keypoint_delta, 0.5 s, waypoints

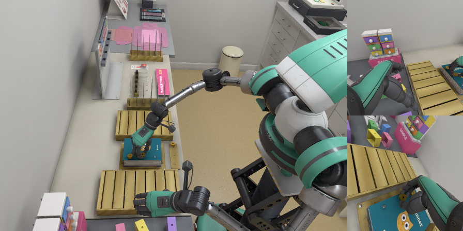R -59 957 825, 0 100 1, -71 1 -70, 15, tips 15 31 124, 24 63 126, 6 60 124, -10 43 56, -22 42 51. L 6 830 526, -10 83 55, 99 1 16, 96, tips 15 12 123, 21 -106 124, 4 -106 125, -13 -107 122, -28 -104 102. Base. Camera 1001, 6 65 75, 100 -9 0

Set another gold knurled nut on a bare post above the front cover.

R499508500490500489511500510t502518494i498489496m500494497r500500500l500500500 L500500500 B500500500
